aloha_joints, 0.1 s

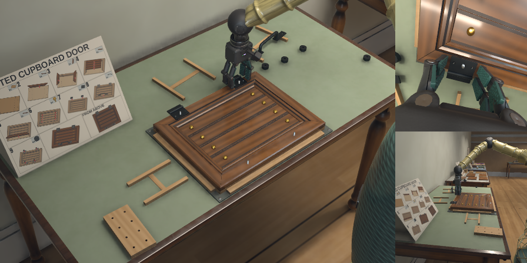R joints 131 54 19 96 -66 -55 47, 718 -530 53, 0 0 -100, 46 89 0, 66. Torso joints 608. Base. Camera 200 982 1361, 29 -65 -70, -91 -41 1
[2.289, 0.940, 0.330, 1.679, -1.152, -0.953, 0.824, 0.59, 0.608, 0.000, 0.000, 0.000]

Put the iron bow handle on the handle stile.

[2.315, 0.940, 0.323, 1.685, -1.144, -0.970, 0.821, 0.59, 0.608, 0.000, 0.000, 0.000]
